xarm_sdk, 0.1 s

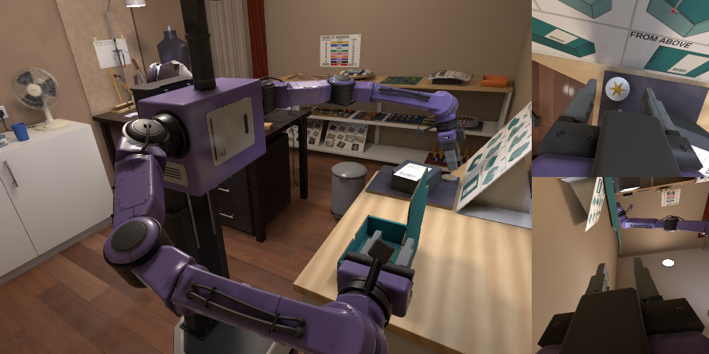R 610 -213 223, 3 100 0, -100 3 -4, 40. L 666 526 80, 32 -1 -95, -3 -100 0, 71. Base. Camera 678 -673 573, -50 75 -44, 85 53 -7
right.set_servo_cartesian([610.4, -213.2, 223.5, -90.3, 87.5, -2.1])
right.set_gripper_position(363)
left.set_servo_cartesian([666.1, 525.7, 80.3, -179.8, -18.8, -1.8])
left.set_gripper_position(643)
base.move(0.0, 0.0, 0.0)

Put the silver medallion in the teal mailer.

right.set_servo_cartesian([610.5, -213.0, 223.3, -90.7, 87.5, -2.5])
left.set_servo_cartesian([658.8, 526.3, 45.5, -179.7, -17.1, -1.8])
